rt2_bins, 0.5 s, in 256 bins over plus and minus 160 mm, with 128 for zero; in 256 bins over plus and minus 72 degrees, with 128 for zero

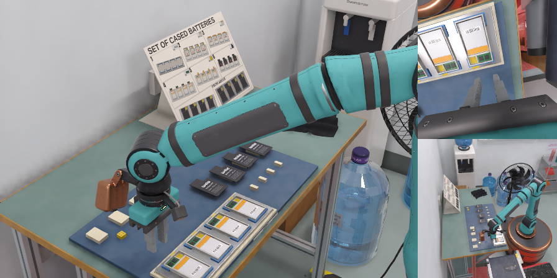R 595 252 66, 0 0 -100, 3 100 0, 26. Camera 34 904 863, 47 -71 -53, -84 -55 0

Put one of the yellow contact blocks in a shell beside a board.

0 202 121 123 128 129 122 194
